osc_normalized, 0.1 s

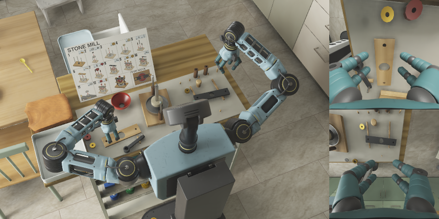R 403 -361 299, 0 0 -100, 0 -100 0, 36, tips 19 -26 131, 19 26 131, -19 26 131, -19 -26 131. L 400 228 65, 0 0 -100, 100 6 0, 61, tips 19 39 122, 19 -39 122, -19 -39 122, -19 39 122. Base. Camera -530 339 1649, 51 -21 -83, -38 -92 1

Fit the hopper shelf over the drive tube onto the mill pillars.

[0.000, 0.000, 0.000, 0.000, 0.000, 0.000, 0.36, 0.000, 0.000, 0.000, 0.000, 0.000, 0.000, 0.000, 0.000, 0.000, 0.000, 0.000, 0.000, 0.000, 0.004, -0.021, 0.000, 0.000, 0.000, -0.10, 0.000, 0.000, 0.000, 0.000, 0.000, 0.000, 0.000, 0.000, 0.000, 0.000, 0.000, 0.000, 0.000, 0.000, 0.000]
